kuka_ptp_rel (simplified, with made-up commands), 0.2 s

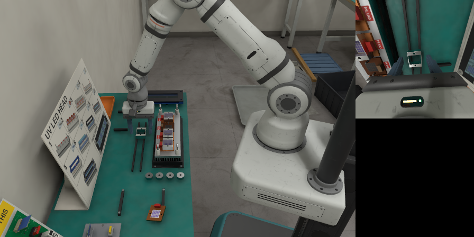R joints -1 43 112 -1 25 70, 553 9 835, 0 0 -100, 93 37 0, 62. Torso joints 541. Base. Camera 86 811 1600, 29 -74 -61, -93 -36 -1

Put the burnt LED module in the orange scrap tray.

PTP_REL {A1 0.00, A2 -1.92, A3 0.26, A4 0.03, A5 1.65, A6 -0.04}
